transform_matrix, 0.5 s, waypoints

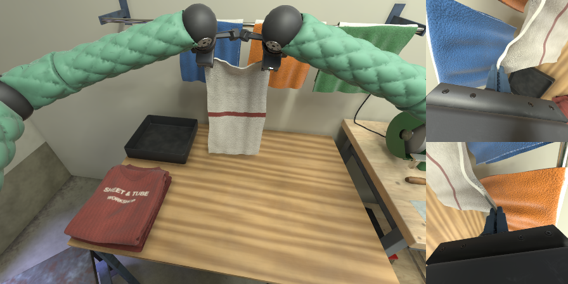R 813 -180 1276, 78 -12 -62, 61 -8 79, 3. L 841 9 1277, 78 -11 -61, -61 9 -79, 3. Base. Head 0 41. Camera 150 -1 1506, 75 0 -66, 0 -100 0
right matrix: 0.144 0.611 0.779 0.813 0.990 -0.083 -0.117 -0.180 -0.006 0.787 -0.616 1.276; gripper: 0.003
left matrix: -0.142 -0.606 0.783 0.841 -0.990 0.087 -0.113 0.009 0.000 -0.791 -0.612 1.277; gripper: 0.003
base: 0.000 0.000 0.000
head: 0.002 0.716

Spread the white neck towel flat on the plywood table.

right matrix: 0.141 0.615 0.776 0.813 0.990 -0.082 -0.115 -0.180 -0.007 0.784 -0.620 1.277; gripper: 0.000
left matrix: -0.142 -0.607 0.782 0.841 -0.990 0.086 -0.113 0.010 0.002 -0.790 -0.613 1.278; gripper: 0.000
head: 0.005 0.717
